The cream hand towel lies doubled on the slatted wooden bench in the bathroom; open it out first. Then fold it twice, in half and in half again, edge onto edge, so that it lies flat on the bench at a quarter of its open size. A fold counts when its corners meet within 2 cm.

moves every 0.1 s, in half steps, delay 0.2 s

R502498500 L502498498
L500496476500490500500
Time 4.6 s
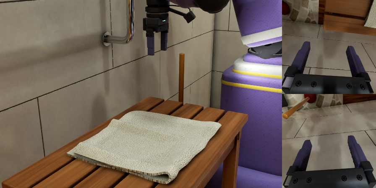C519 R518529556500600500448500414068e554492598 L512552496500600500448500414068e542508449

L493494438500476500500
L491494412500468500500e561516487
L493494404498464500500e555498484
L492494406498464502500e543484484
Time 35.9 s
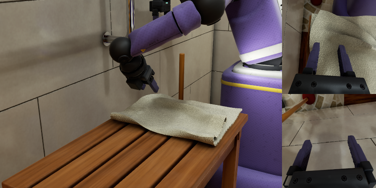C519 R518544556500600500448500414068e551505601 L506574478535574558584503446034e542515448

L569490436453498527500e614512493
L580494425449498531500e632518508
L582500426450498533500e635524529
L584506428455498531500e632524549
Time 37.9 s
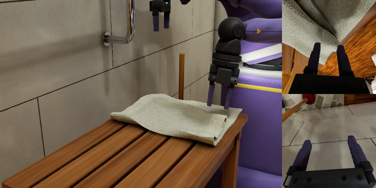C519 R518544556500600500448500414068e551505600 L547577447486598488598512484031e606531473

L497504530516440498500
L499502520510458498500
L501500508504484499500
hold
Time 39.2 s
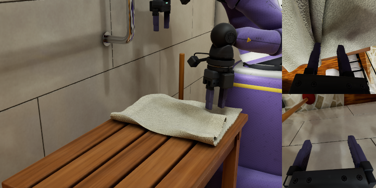C519 R518544556500600500448500414068e551505600 L548582457493600496588508547031e603540480

L483506491
L481500489500500502500
L483502489
L487506492
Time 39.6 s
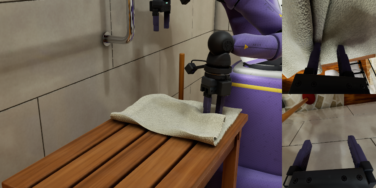C519 R518544556500600500448500414068e551505600 L546586456493600496587508548031e601542479

L493504495
hold
L500500500
hold
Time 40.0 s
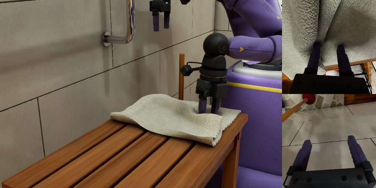C519 R518544556500600500448500414068e551505600 L543587454493600496587509548031e598543477

hold
L502500500497500506500
L502498500492500515500
L502498500492500515500
hold
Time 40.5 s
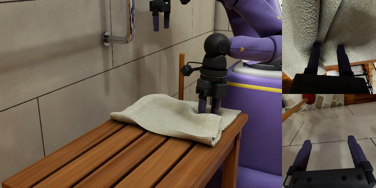C519 R518544556500600500448500414068e551505600 L543587454489599494587512548031e599543478

hold
L502500500500500500497
L502500500500500500509
L502498500500500500523
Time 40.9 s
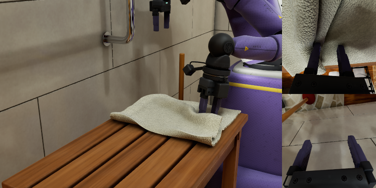C519 R518544556500600500448500414068e551505600 L543587454485598491586518547031e601543481

hold
hold
hold
hold
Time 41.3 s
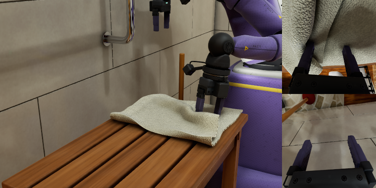C519 R518544556500600500448500414068e551505600 L543587454485598491586518547053e601543481

hold
L500504500508500489500
L498506498514500478500
L496504497511500483500
L498500500503500494500
hold
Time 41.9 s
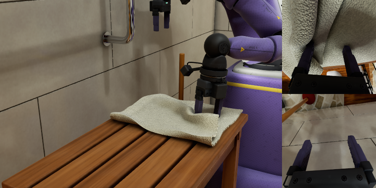C519 R518544556500600500448500414068e551505600 L542587454493600496587508548054e598543476

L502500500
L502500500500500500490
L502500500500500500490
L502500500500500500490
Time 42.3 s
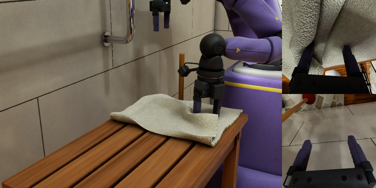C519 R518544556500600500448500414068e551505600 L542587454496600497588505548054e596544475

L502500500500500500490
L502500500500500500490
L502500500500500500490
L502500500500500500490
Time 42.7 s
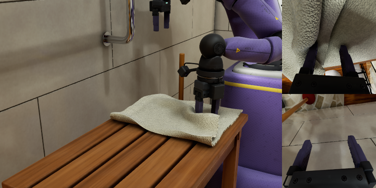C519 R518544556500600500448500414068e551505600 L542587454496600497588505548035e596544475

L502500500500500500490
L504500501500500500476
hold
hold
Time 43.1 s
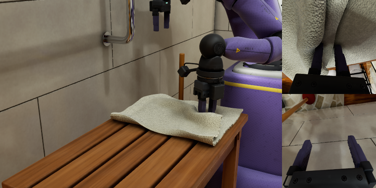C519 R518544556500600500448500414068e551505600 L542587454496600497588505548014e596544475

hold
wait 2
L502498502502498498500
L507480507505492495500
L512460514509484491500e498480471
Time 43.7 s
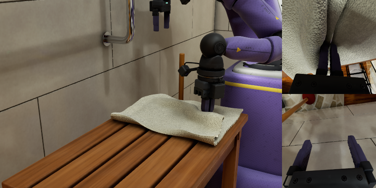C519 R518544556500600500448500414068e551505600 L542587454495600497588505548004e597544475

L517452521514478488500e502468462
L521452523517474484500e500468464
L521458523519472485500e501464466
L523466524519472483500e501462468
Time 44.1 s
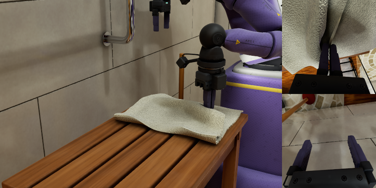C519 R518544556500600500448500414068e551505600 L544580457501600504582497557002e597540470

L524474526521474481500e500464472
L524480528521474481500e502458472
L524488528519474481500e502460476
L526498530519476479500e500476486
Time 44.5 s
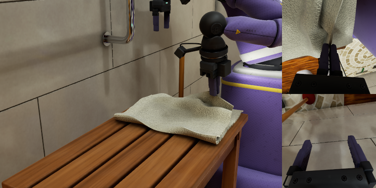C519 R518544556500600500448500414068e551505600 L549572462512597519567478571002e598532464

L529510535518476478500e500494498
L529520537515478480500e502500502
L519514523510486487500e496498497
Le496500497
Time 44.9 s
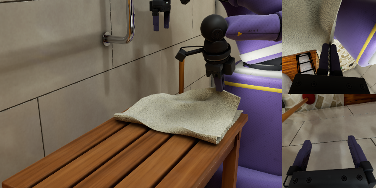C519 R518544556500600500448500414068e551505600 L554572469522591536548458577002e599526462

hold
L502498500500500500500
L502502502
L502518502
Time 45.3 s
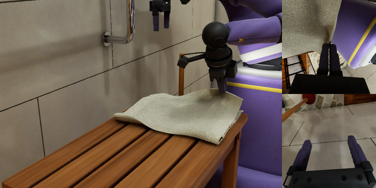C519 R518544556500600500448500414068e551505600 L556574472524588541540452578002e600525462

L502534502
L503538505
L503536505
L504522503
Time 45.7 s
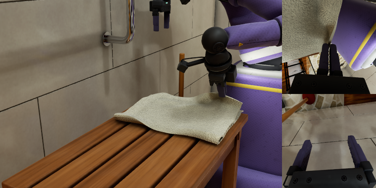C519 R518544556500600500448500414068e551505600 L556578472525588541540452578002e599527462

hold
hold
hold
L500500500500500500528
hold
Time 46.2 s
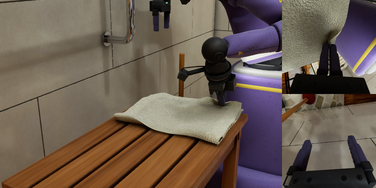C519 R518544556500600500448500414068e551505600 L557583473525588541540452578002e599529463

hold
hold
hold
hold
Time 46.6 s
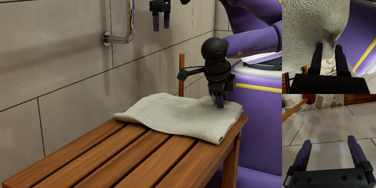C519 R518544556500600500448500414068e551505600 L556584473525588541540452578029e599529463

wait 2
L502494500
L497476493
L488458488500502502500
L472452482503516509500
L459456479503532517500
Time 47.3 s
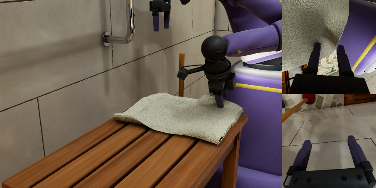C519 R518544556500600500448500414068e551505600 L556581472525588541540452578030e599529463

L456470485505544523500
L461482492506550525500
L462490494504552527500
L466494497504548525500
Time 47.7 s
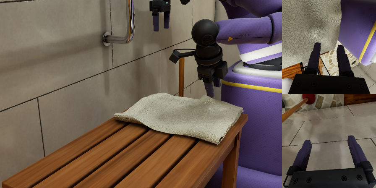C519 R518544556500600500448500414068e551505600 L548573468523590538561456566030e593526457

L480496499502528514500
hold
hold
L502498500500500500500
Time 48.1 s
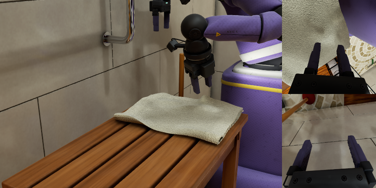C519 R518544556500600500448500414068e551505601 L541571467520592533585467542030e588526454

L500498500500504502538
L490500496500526512500
L479502495498548524500
L474502496496558528500
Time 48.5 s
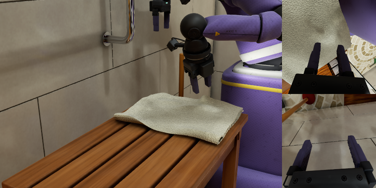C519 R518544556500600500448500414068e551505601 L540571467520593532587468538030e588526454

L473504494494560525500
L473508494492560523500
L473512494490562523500
L475522494491562521500
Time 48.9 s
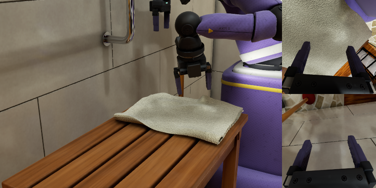C519 R518544556500600500448500414068e551505600 L534572466514597521599487497068e585526452

L475532494491560519500
L483542495492542513500
L490548496495522507500
L495542495497510504500
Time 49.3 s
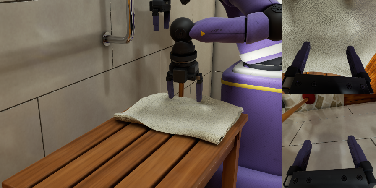C519 R518544556500600500448500414068e551505601 L528579465506599510589499454068e581525451

L491528491
L480512475495500503500
L466502460493498503500
L461500453493498505500
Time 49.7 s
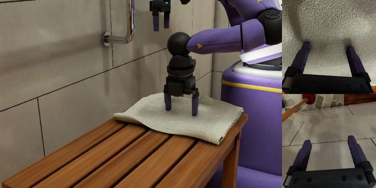C519 R518544556500600500448500414068e551505601 L526587463505600508585500448068e579528451

L459498451493500505500
L459498451493500505500
L462498456493500505500
L478498472493500503500
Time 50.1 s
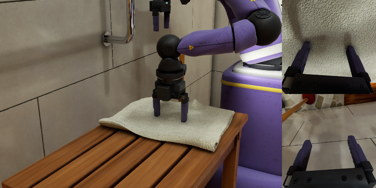C519 R518544556500600500448500414068e551505600 L517587453502600503585500448068e572528449

hold
hold
L502500500500500502500
hold
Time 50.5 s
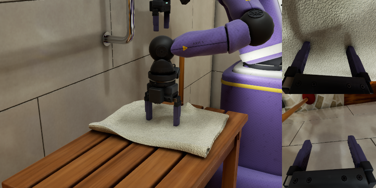C519 R518544556500600500448500414068e551505601 L513587448501600500585499448068e568528449

hold
L496470512502500498500
L486444528505500497500
L473448557516500490500
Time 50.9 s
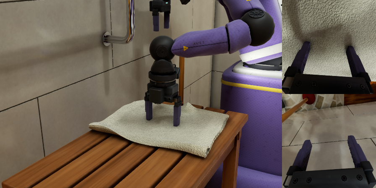C519 R518544556500600500448500414068e551505601 L513586448500600500585500448068e568528449

L461464581527500484500
L455478592531500481500
L455488594533500481500
L456494590535500481500
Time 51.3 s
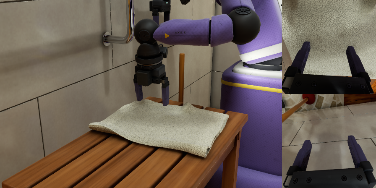C519 R518544556500600500448500414068e551505601 L506577461509599514585500448068e560526448

L457494580531500483500
L474494549520498489500e443484513
hold
L502496502
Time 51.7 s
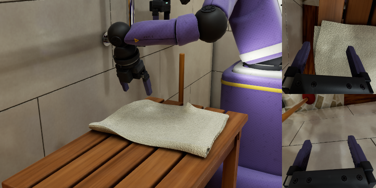C519 R518544556500600500448500414068e551505601 L496576480522591535585499448068e542525451

hold
L504500503498502500468
L510512514494510499500
L514524524488516496500
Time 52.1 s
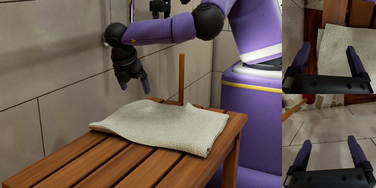C519 R518544556500600500448500414068e551505601 L495576480523590537586500448068e540524451

L513530522488516496500
L510532512492510499500
L507530505498504500500
L506524503500502500500
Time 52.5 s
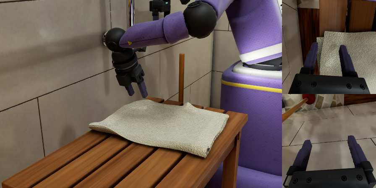C519 R518544556500600500448500414068e551505601 L497582485528592527580493440036e536523453

L504512501
hold
hold
L504498501500500500490
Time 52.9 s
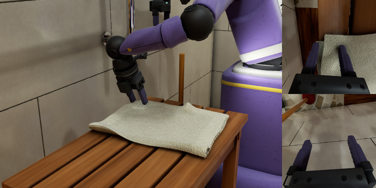C519 R518544556500600500448500414068e551505601 L498587485529592526579493439036e534525454

L504498501500500500490
L502498498500500500490
L502496498500500502490
L504498501500500502490
L504498501500500500490
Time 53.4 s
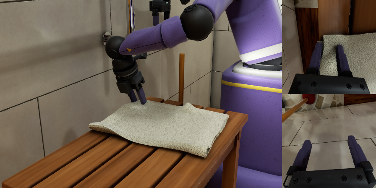C519 R518544556500600500448500414068e551505601 L497587485529592526579493439026e534525454

L504498501500500500491
L504498501500500500492
L504500501502500500494
L504502501502500500494
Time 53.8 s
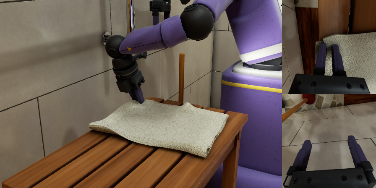C519 R518544556500600500448500414068e551505601 L497586485529592526579493439011e534525454

L506502501500500500494
hold
L504498499
hold
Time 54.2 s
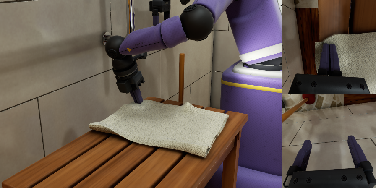C519 R518544556500600500448500414068e551505601 L497586485529592526579493439000e534525454

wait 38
L507482497501494504500
L507464497503488507500
L507456497505486507500
L503458494505486507500
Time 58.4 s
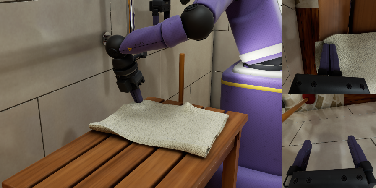C519 R518544556500600500448500414068e551505601 L497585485528592527580494440000e535524453

L496478487503490505500
L492500485502496502500
L496504489
hold
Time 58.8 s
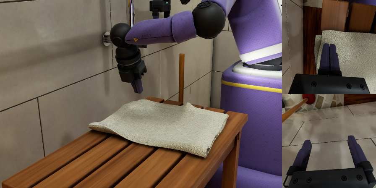C519 R518544556500600500448500414068e551505601 L497578483521592533585499448000e540523451

hold
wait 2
L502498500
L500500500
hold
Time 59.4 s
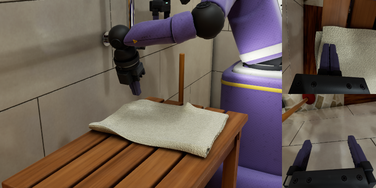C519 R518544556500600500448500414068e551505601 L496579482520592533585500448000e540523451

hold
L504496501
hold
L504498501500500500538
hold
L502496500
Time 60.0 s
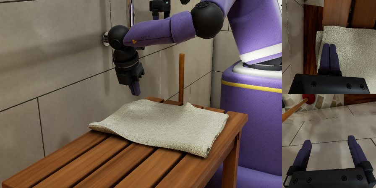C519 R518544556500600500448500414068e551505601 L496579482520592533585500448000e539523451

hold
hold
hold
L504498501
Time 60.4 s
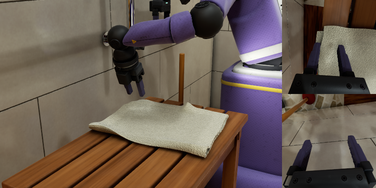C519 R518544556500600500448500414068e551505601 L496579482520592533585500448038e539523451

L502500500489504504500
L500502498477508507500
L501504496473510506500
L500510498473510506500
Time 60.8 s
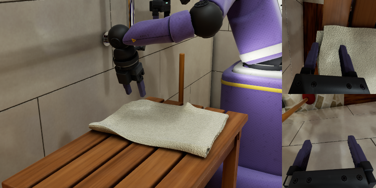C519 R518544556500600500448500414068e551505601 L495579482519594527584498446038e539522451

L500518498479508505500e466470509
L500524498485506504500e466472511
L503524496e476490510
L505518497e487502508
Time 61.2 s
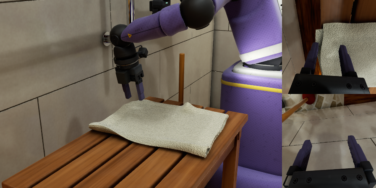C519 R518544556500600500448500414068e551505601 L495583482517598508581491442038e534518452

L504508499500500500500
L504500499
hold
hold
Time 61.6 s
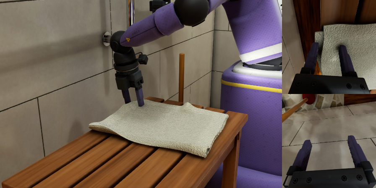C519 R518544556500600500448500414068e551505601 L494587481517598506580490441038e531516453

L506498499500500500490
L506498499500500500490
L506496499500500502490
L504496499500500502490
L504498499500500500490
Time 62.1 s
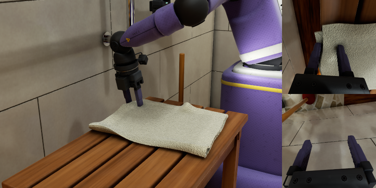C519 R518544556500600500448500414068e551505601 L494587481517598506580490441029e531516453

L504498499500500500490
L506498499500500500491
L504496499502500500492
L504498499502500500495
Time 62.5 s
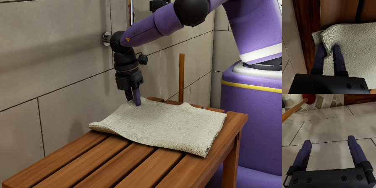C519 R518544556500600500448500414068e551505601 L494587481517598506580489441011e531516453

hold
hold
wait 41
L509480497508498501500
L509464497518494501500
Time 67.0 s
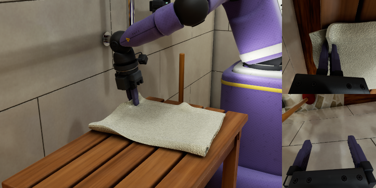C519 R518544556500600500448500414068e551505601 L494587481517598506580490441004e531516453

L507456497522492501500
L505460495522488501500
L500480490514486500500
L496500487507488497500
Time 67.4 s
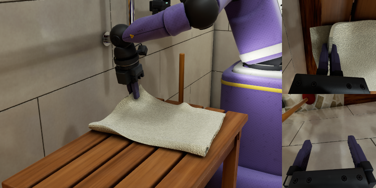C519 R518544556500600500448500414068e551505601 L495580481516597519583498444003e536517451

L497504491502492498500
hold
hold
hold
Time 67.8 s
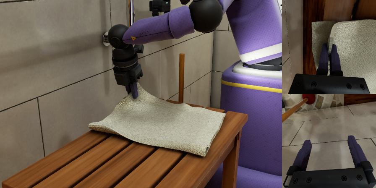C519 R518544556500600500448500414068e551505601 L493580479515596525587499451003e538519450

L502506500503498507500
L500514502508496513500
L498516502510494516500
L498514502510494516500
L500508502
